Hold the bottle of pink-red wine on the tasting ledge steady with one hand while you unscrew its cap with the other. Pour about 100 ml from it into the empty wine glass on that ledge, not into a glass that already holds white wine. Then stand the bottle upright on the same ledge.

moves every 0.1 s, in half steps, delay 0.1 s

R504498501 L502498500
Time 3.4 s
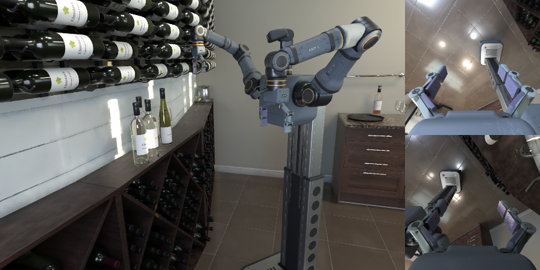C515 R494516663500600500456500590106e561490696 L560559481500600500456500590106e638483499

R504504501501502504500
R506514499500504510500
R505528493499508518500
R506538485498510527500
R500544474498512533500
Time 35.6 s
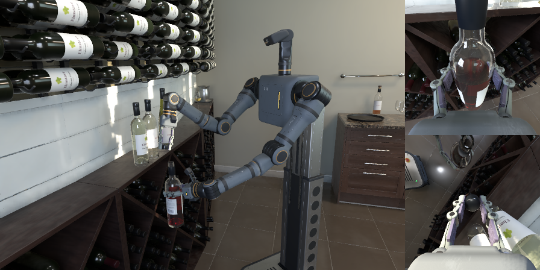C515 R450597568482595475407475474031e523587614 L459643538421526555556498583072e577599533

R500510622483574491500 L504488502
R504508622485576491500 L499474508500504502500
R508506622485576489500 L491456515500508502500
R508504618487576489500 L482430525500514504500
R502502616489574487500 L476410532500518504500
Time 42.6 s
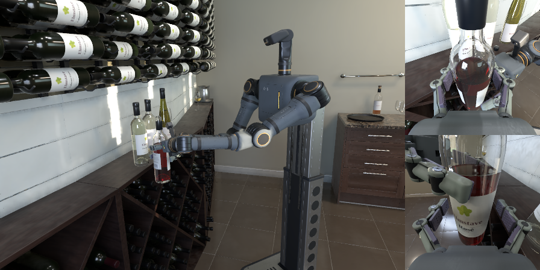C515 R446609553458512410410500543100e545609639 L446594556442526578580499560072e558578533

R506494500500500502460
R504496500500500502460
R504496500500500500460
R504496500500502500460
R504496500500502500490
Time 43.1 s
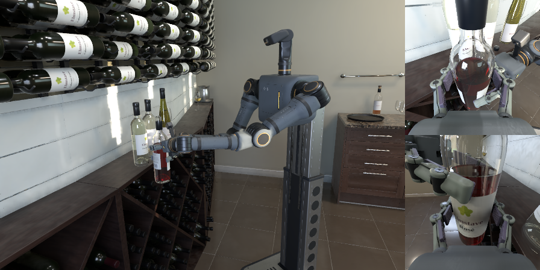C515 R446608553458512410410500543072e545609639 L446594556442526578580500560072e558578533

R504496500500500500490
R504496500500500500490
hold
L508494501500500500523
hold
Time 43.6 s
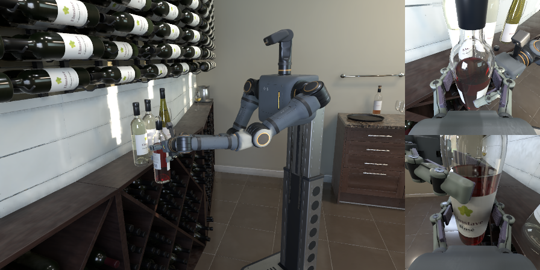C515 R446608553457512410410500543072e545609639 L446594556442526578580500560072e558578533

hold
hold
hold
hold
L515496491
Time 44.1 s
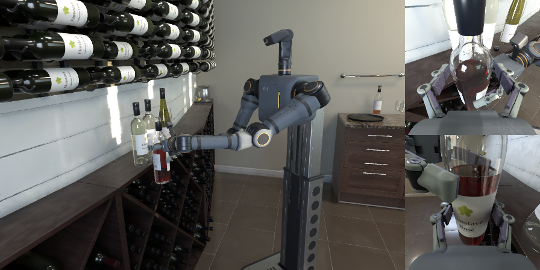C515 R446609553457512410410500543072e545609639 L446594556442526578580500560095e558578533

L526490474
L543482453
L556474434
L567470421
L571468415
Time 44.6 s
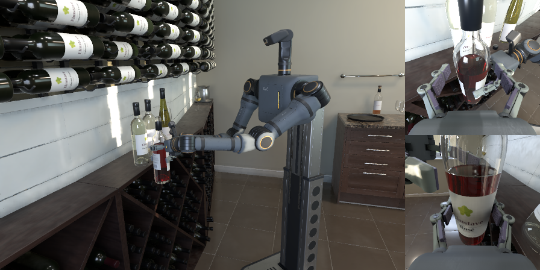C515 R446609553457512410410500543072e545609639 L450592550442526577580500560095e562582532

R506492500 L569470417
L563472426
L554474436
L545478449
L534484464
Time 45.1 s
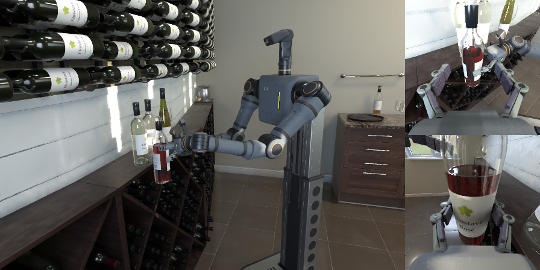C515 R446609553457512410410500543072e545609639 L463587533442526577580500560095e569588523

L523490480
hold
hold
hold
hold
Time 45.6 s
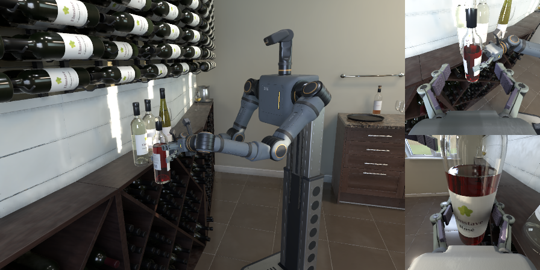C515 R446609553457512410410500543072e545609639 L466585529442526577580499560095e571589520

hold
L504496502
hold
hold
hold
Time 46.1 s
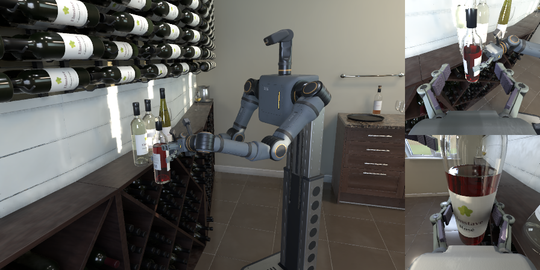C515 R446609553457512410410500543072e545609639 L466585529442526578580499560095e571589520

hold
L506498502
L506500502
Re494504496 L506504502e496500498
L504506502e494504498
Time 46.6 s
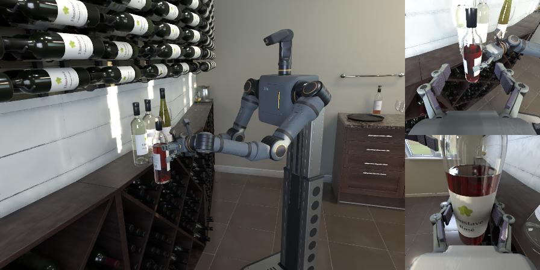C515 R446609553457512410410500543072e545609639 L466585529442526578580499560095e571589520

L504510502e494508496
Re492514497 L504512502e494510496
R504490502e492516497 L506516502e496514498
Re492520497 L506520502e496518498
Re490522497 L506522502e496520496
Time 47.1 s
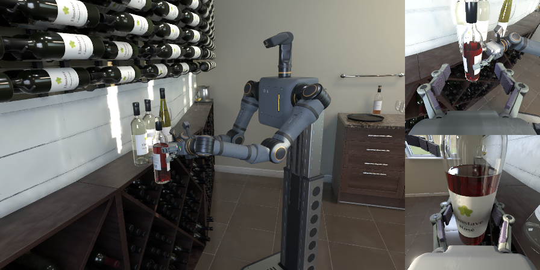C515 R446609553457512410410500543072e545611639 L466589529442526578580499560095e571592520

Re490526497 L506526502e496524496
Re490528497 L506528500e496526496
Re488530495 L506532500e496530496
Re488532495 L506534500e496532496
Re486534495 L506536502e496534498
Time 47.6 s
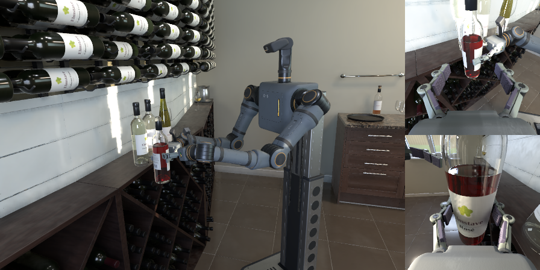C515 R446609553457512410410500543072e543617639 L466595529442526578580499560095e571598520

R506490500e486536495 L506538502e494538498
Re484538493 L504542502e494540498
Re482540493 L504544502e494542498
Re482542493 L504546502e494544498
Re480542493 L506548502e496548498
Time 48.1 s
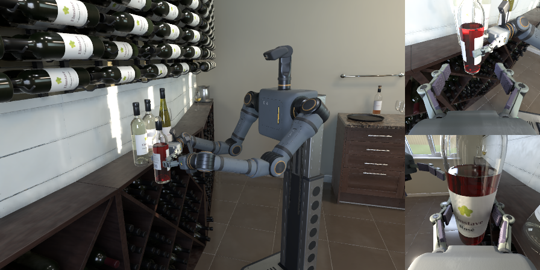C515 R446609553457512410410500543072e541625639 L466604529442526578580499560095e571607520

Re478542493 L506550502e496548498
Re477542491 L506552502e496548498
Re477540491 L506554500e496548498
Re477540491 L506554500e496548498
Re475538492 L504556500e496548498
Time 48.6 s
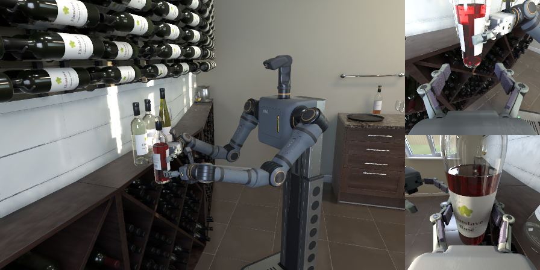C515 R446609553457512410410500543072e538634638 L466616529442526578580499560095e571618520

Re475538490 L504556502e496550498
Re475538490 L504556502e496550498
Re473538490 L506554502e496550498
Re473536488 L506550502e496550498
Re473536488 L506550502e496550498
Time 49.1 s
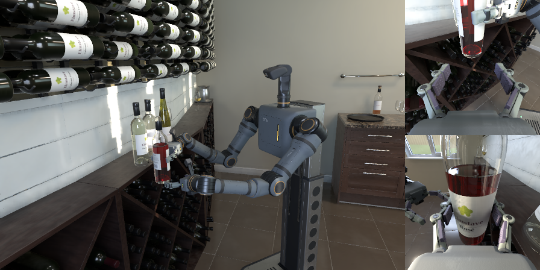C515 R446609553457512410410500543072e534642637 L466628529442526578580499560095e571629520

Re473534488 L504550502e496548498
Re473534488 L504550502e496548498
Re473532486 L504550500e496548498
Re473532486 L504550500e496548496
Re473530486 L504550500e496548496
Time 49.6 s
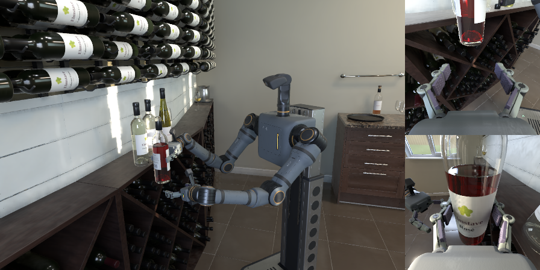C515 R446609553457512410410500543072e529650635 L466639529442526578580499560095e571640520

Re473530486 L504550502e496548498
Re473528486 L506550502e496548498
R504492502e473528486 L506548502e496548498
Re473526484 L506550502e496548498
Re475526484 L504548500e496548498
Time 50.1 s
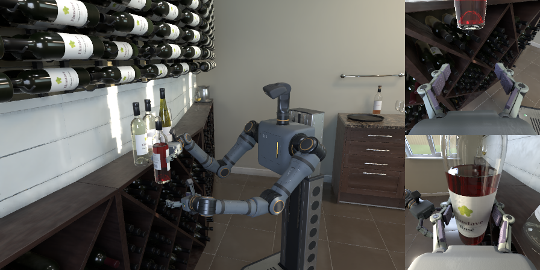C515 R446609553457512410410500543072e524656633 L466650529442526578580499560095e571651520

Re475524484 L504550500e496548498
Re475524484 L504548500e496548498
Re475522484 L504548502e496548498
Re477522483 L504546502e496548498
Re477520483 L504546502e496548498
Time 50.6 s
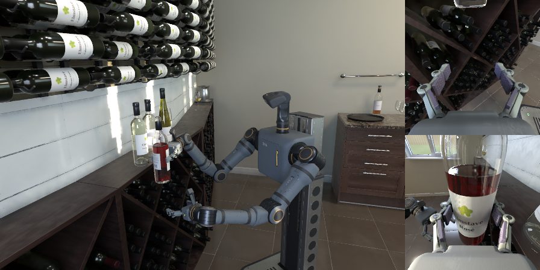C515 R446608553457512410410500543072e519662630 L466661529442526578580499560095e571662520

Re477520483 L504544502e496548496
Re477520483 L504540502e494548496
Re479518485 L504538500e494542496
Re483514487 L504534500e496538496
Re485512489 L506532500e496532498
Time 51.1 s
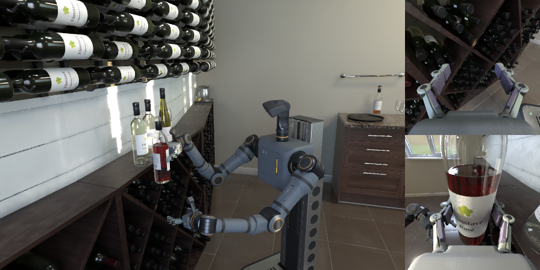C515 R446608553457512410410500543072e514666627 L466670529442526578580500560095e571673520

R504494502e487510489 L506530502e498528498
Re489508491 L504528502e498526498
Re491508491 L504524502e496522498
Re491506493 L504522502e496520498
L504518502e496516498
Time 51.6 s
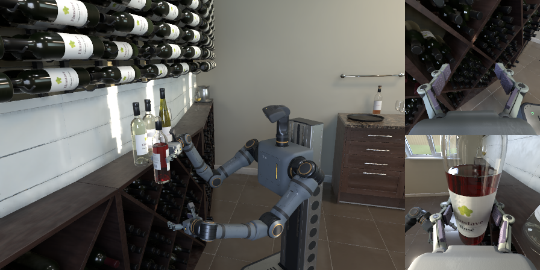C515 R446609553457512410410500543072e511668625 L466676529442526578580499560095e571679520

L504514502e496512498
L504510500e496510498
L504508500
hold
hold
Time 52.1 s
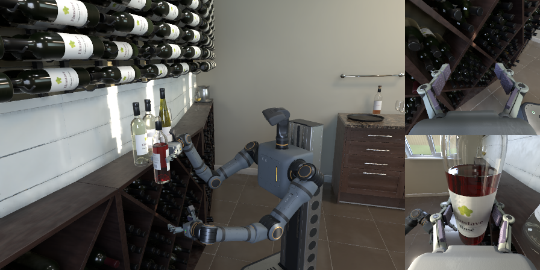C515 R446609553457512410410500543072e510670624 L466680529442526578580499560095e571683520

hold
L504498502
hold
hold
hold
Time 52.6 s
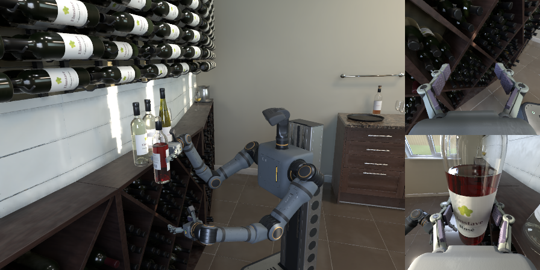C515 R446609553457512410410500543072e510670624 L466680529442526578580499560095e571683520

R509486513502508502500
R512478527504516504500
R515466545506526504500
R516458561508536503500
R515448577508544503500
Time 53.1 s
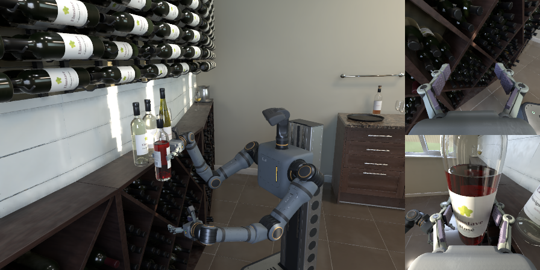C515 R447606558449514415414498551072e510670625 L466680529442526578580499560095e571683520

R516444591506548504500
R514444599502550504500
R513446605502552504500
R513450609500552504500
R513454611500554504500
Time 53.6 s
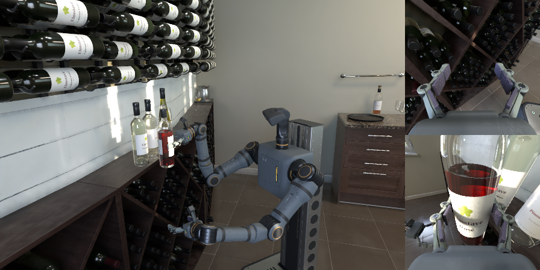C515 R449597577423516438436494577072e508666625 L466680529442526578580499560095e571683520

R513458613500554504500
R516462615502554502500
R518468617504554500500
R520472617504554500500
R520476615506554498500
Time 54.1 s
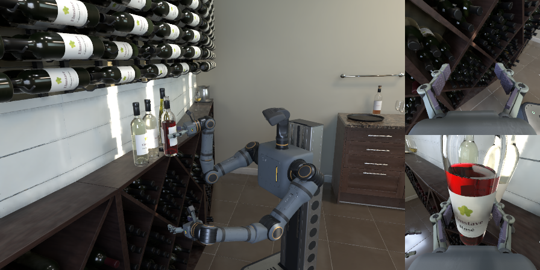C515 R452590600406516470469492595072e506661625 L466680529442526578580499560095e571683520

R522478615508552495500
R525482613508552493500
R529482612508552493500
R531482610508554493500
R533482606508554493500
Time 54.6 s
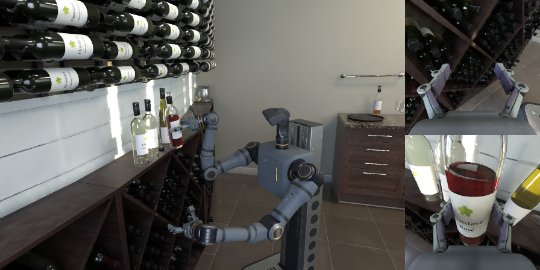C515 R455587623402520506504487599072e504656624 L466680529442526578580499560095e571683520

R535482604509552491500
R537482600509552491500
R538480598509552491500
R538480596509552491500
R538480592511552491500
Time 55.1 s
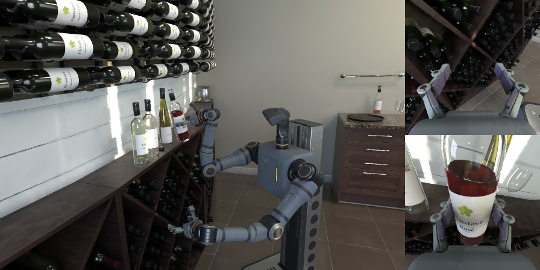C515 R462585644413525542538480590072e503651623 L466680529442526578580500560095e571683520

R538480588511552489500
R540482584513550487500
R539482582513550487500
R539484578513550485500
R537484576513550485500
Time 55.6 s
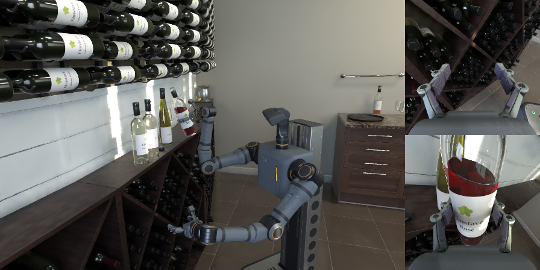C515 R468582662435527571564469570072e502647626 L466680529442526578580500560095e571683520

R537484572513548483500
R537482570515548483500
R536484568513548481500
R534484566515548479500
R534484562513546479500
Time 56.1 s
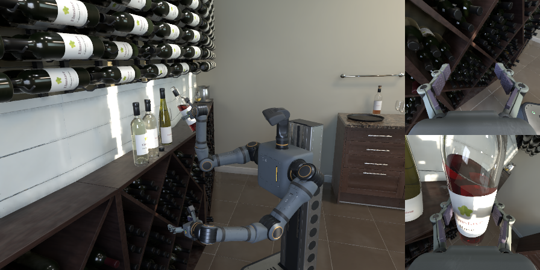C515 R475581678467526591579455542072e500646633 L466680529442526578580500560095e571683520

R532482558515544477500
R529482552512544473500
R527484548512542471500
R525486544512540467500
R523486541512538465500
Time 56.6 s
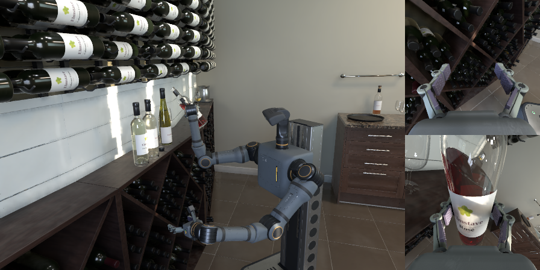C515 R480579690501521598578439512072e499644642 L466680529442526578580500560095e571683520

R520488533510534461500
R518488523507532459500
R513488513503526458500
R510490505501524456500
R508490501499520454500
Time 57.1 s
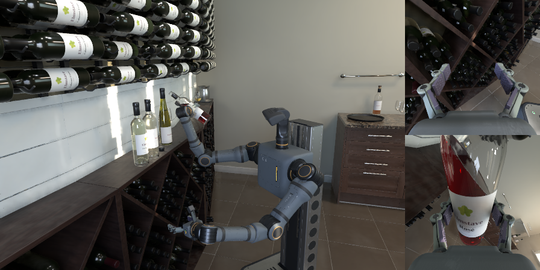C515 R483578696529512595557418493072e500644649 L466680529442526578580500560095e571683520

R508492499499518456500
R506492498500512468500
hold
R506492498
hold
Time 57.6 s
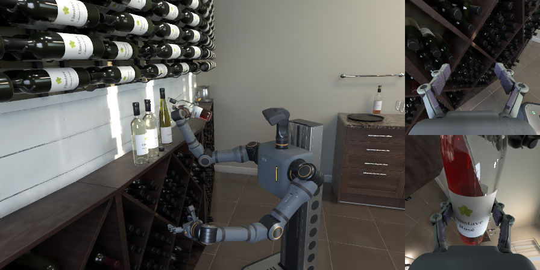C515 R483577696540504592535407489072e500645651 L466680529442526578580500560095e571683520

hold
hold
hold
hold
R508492495
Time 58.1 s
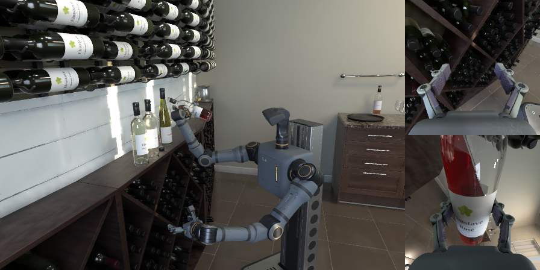C515 R483577696540504592535407489072e500645651 L466680529442526578580500560095e571683520

hold
hold
hold
R504494498
hold
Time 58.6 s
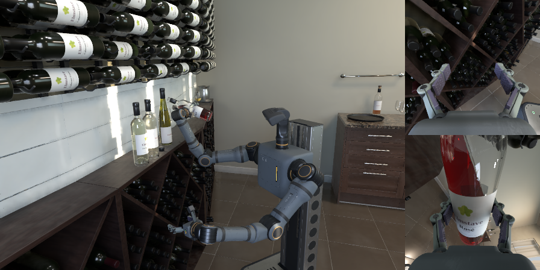C515 R483577696540504592536407489072e500645651 L466680529442526578580500560095e571683520

R504494498498500494500
R504496498495500484500
R506492498490500475500
R506486498490500471500
R508478497492502472500
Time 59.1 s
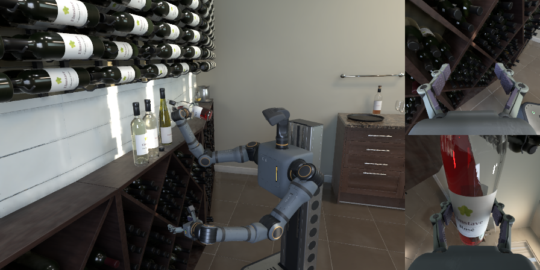C515 R483577696540503591527404492072e500645651 L466680529442526578580500560095e571683520

R508474495495500478500
R508472495497500486500
R508476497497500490500
R506480498497500492500
R506482498
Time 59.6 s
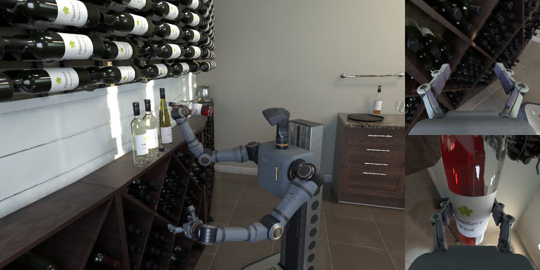C515 R484574696541502591514401496072e500643650 L466680529442526578580500560095e571683520

R506482498500500494500
R506482498500500494500
R506482498500500494500
R506482498500500494500
R506484498500500496500
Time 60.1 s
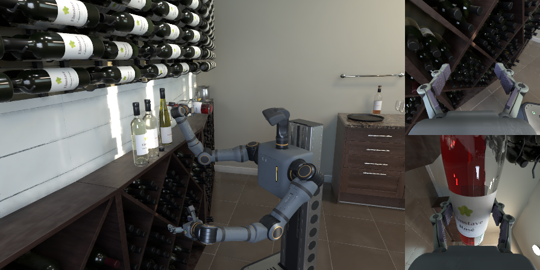C515 R484572696541501591509400497072e499641649 L466680529442526578580500560095e571683520

hold
R506490498
hold
R506492498500500500500
R506492498
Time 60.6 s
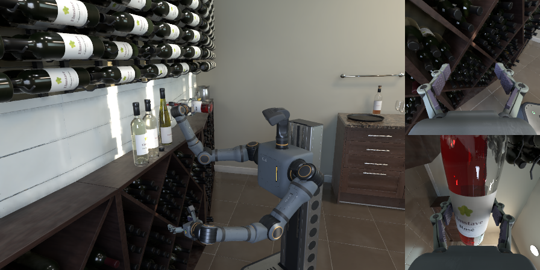C515 R484570696541501591507400498072e499641649 L466680529442526578580500560095e571683520

hold
R506492498500500498500
hold
R506492498
hold
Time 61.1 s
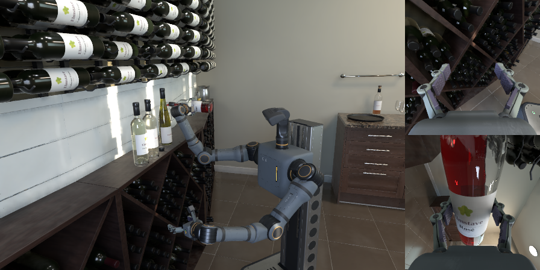C515 R484570696541501591506400498072e499640648 L466680529442526578580500560095e571683520

R506492498
hold
hold
hold
hold
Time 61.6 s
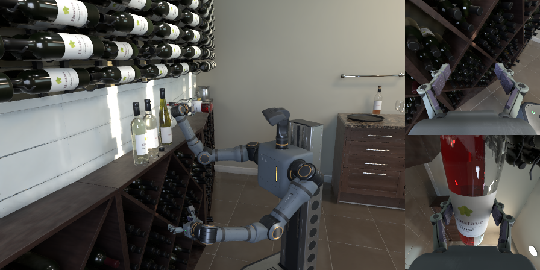C515 R484570696541501591506400498072e499640648 L466680529442526578580500560095e571683520

hold
hold
hold
hold
hold
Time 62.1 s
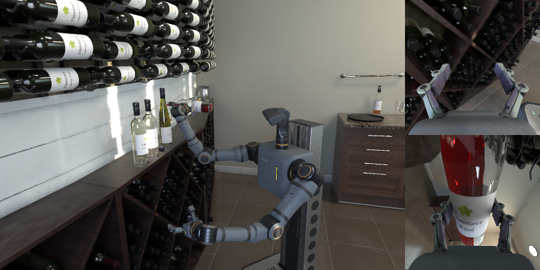C515 R484570696541501591506400498072e499640648 L466680529442526578580500560095e571683520

hold
hold
hold
hold
R506490498
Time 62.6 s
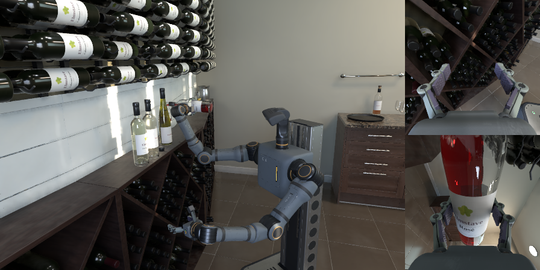C515 R484570696541501591506400498072e499640648 L466680529442526578580500560095e571683520

R506488498
R506488498
hold
R506490498
hold
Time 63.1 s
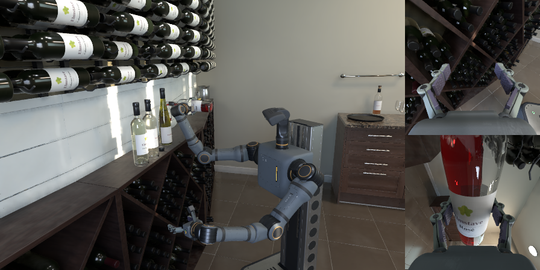C515 R484569696541501591506400498072e499640648 L466680529442526578580500560095e571683520

hold
hold
hold
hold
hold
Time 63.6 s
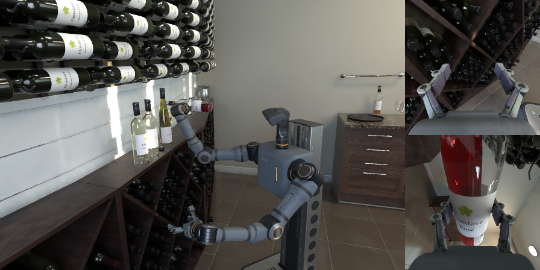C515 R484569696541501591506400498072e499639648 L466680529442526578580500560095e571683520

hold
hold
hold
hold
hold
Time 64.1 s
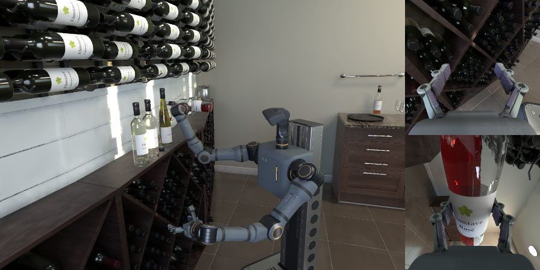C515 R484569696541501591506400498072e499639648 L466680529442526578580500560095e571683520

hold
hold
hold
hold
R506512498505500508500
